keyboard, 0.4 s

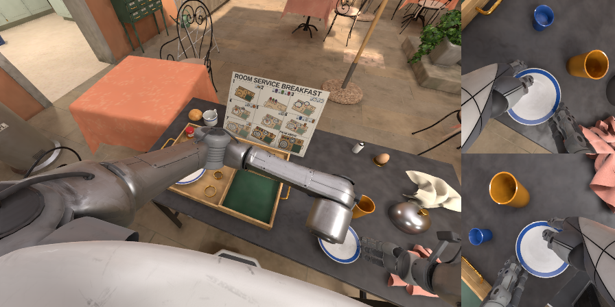R 356 576 98, -75 46 48, 56 82 9, 38, tips 30 104 101, 29 152 109, 5 166 109, -19 157 105. L 357 577 98, 80 47 -37, 23 -82 -53, 39, tips 31 -105 101, 29 -155 104, 5 -165 110, -19 -156 106. Base. Head 14 54. Camera 1522, 0 81 58, 100 0 0

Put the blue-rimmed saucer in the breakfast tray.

R> a2 r5 w3 x15 middle 0 -1 1 ring 1 -1 1 L> a2 r5 w3 x15 ring 0 -1 -1
